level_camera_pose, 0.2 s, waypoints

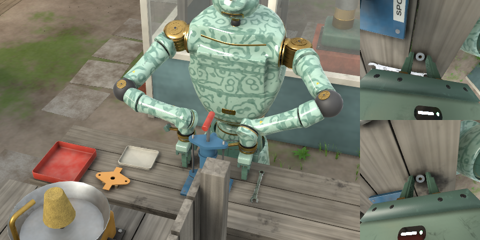R 4 1300 1457, 0 100 1, 33 -1 94, 31. L 227 1300 1383, 0 100 1, 31 -1 95, 31. Base. Camera 1316, -1 60 80, 100 2 0
R501825614500600501533499594031 L557825596500600501531499595031 B500500500

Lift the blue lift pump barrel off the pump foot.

R501822614 L557822596500600501531499595031
